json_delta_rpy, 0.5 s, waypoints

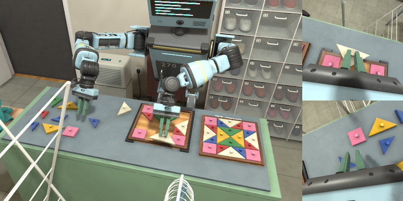R 660 -362 89, 49 -9 -87, -16 -99 1, 16. L 704 35 92, 61 1 -79, 3 -100 0, 11. Base. Camera 1488 163 858, -78 -18 -60, -24 97 1

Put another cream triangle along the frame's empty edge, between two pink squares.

{"right": {"position": {"x": -3.1, "y": -118.2, "z": -23.3}, "rotation": {"roll": -0.1, "pitch": 0.2, "yaw": 1.3}}, "left": {"position": {"x": -26.4, "y": -25.2, "z": -11.8}, "rotation": {"roll": 0.2, "pitch": 0.0, "yaw": -0.5}, "grip": 0.08}, "base": {"forward": 0.1, "left": 0.1, "turn_left": 0.0}}
